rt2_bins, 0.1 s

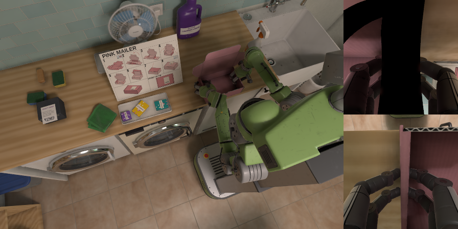R 446 -76 933, 7 0 -100, 0 100 0, 3, tips 19 -5 143, 18 13 144, -18 13 144, -18 -6 143. L 484 150 932, 77 -3 -64, 4 100 0, 11, tips 18 16 145, 18 -11 143, -18 -10 143, -18 16 144. Base. Camera -34 549 2021, 34 -14 -93, -34 -94 2

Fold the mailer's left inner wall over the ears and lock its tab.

0 128 128 128 128 128 128 255 128 128 128 128 128 128 128 128 128 128 128 128 128 128 128 128 128 128 229 128 128 128 128 128 128 128 128 128 128 127 128 128 128 128
